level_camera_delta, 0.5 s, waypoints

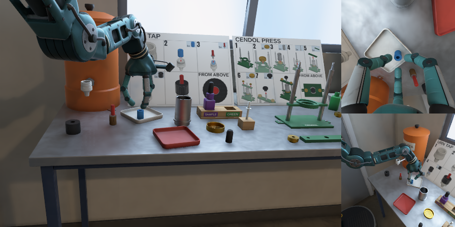R -84 272 855, 0 100 -1, -54 -1 -84, 33, tips 0 -25 153, 22 12 153, -22 12 152. Base. Camera 334, 2 34 94, 100 -5 0

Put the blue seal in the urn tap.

R501527499500499500490t500505500i495497500m504498500 B500500500
